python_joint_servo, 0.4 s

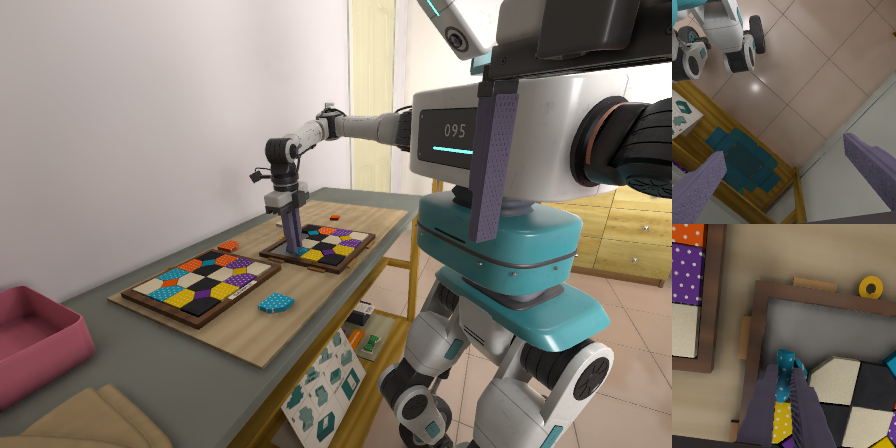R joints 102 71 -109 120 -90 86 98, 360 -336 843, -6 -6 -100, -77 -64 9, 14. L joints 123 67 -84 118 120 -114 58, 321 300 1082, 0 0 -100, 0 100 0, 128. Torso joints 307. Base. Camera 534 411 1180, -35 -87 -34, -92 38 -4
right.servo_j([1.773, 1.247, -1.909, 2.101, -1.579, 1.499, 1.719])
right.gripper.move(0.014)
left.servo_j([2.142, 1.177, -1.473, 2.064, 2.097, -1.994, 1.016])
left.gripper.move(0.128)
torso.move(0.307)
base.move(0.000, 0.000, 0.000)

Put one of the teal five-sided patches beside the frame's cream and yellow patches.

right.servo_j([1.768, 1.246, -1.912, 2.096, -1.580, 1.496, 1.715])
right.gripper.move(0.054)
left.servo_j([2.143, 1.175, -1.473, 2.063, 2.097, -1.995, 1.017])
